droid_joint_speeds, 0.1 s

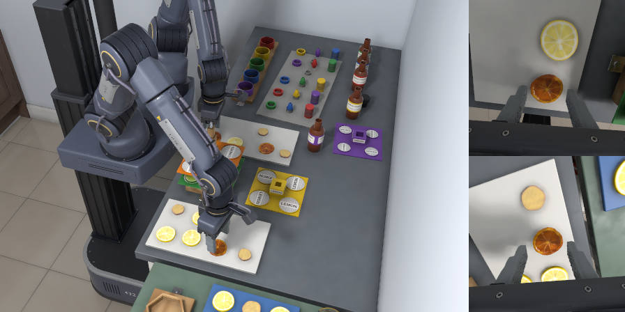R joints 7 27 -23 102 -11 45 -7, 419 -395 900, 0 0 -100, -21 -98 0, 55. L joints -55 39 -13 125 -12 32 57, 279 -4 887, 0 0 -100, 5 -100 0, 54. Torso joints 517. Camera 642 -1069 1876, -19 69 -70, 96 28 2

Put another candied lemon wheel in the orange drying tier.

[0.00, 0.00, 0.00, 0.00, 0.00, 0.00, 0.00, 0.50, 0.04, 0.18, -0.01, 0.02, -0.01, -0.21, 0.00, 0.51, 0.000]
